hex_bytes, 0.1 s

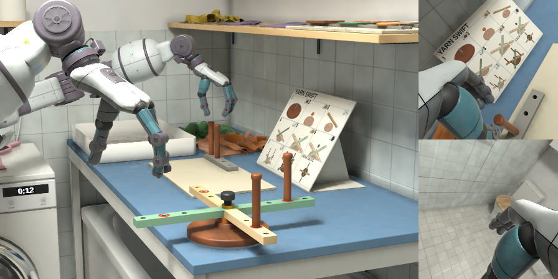R -143 256 1165, 0 100 0, 87 0 -50, 119, tips 21 -14 152, 30 130 154, 6 130 155. L 20 355 2390, 0 100 1, -98 0 18, 41, tips 21 -27 153, 34 -89 155, 9 -89 155. Camera 547, 0 19 98, 100 1 0

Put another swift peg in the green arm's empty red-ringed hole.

8008008008008008000008008008008008008008008008008008038E1800800800A64800800800800800800800800800
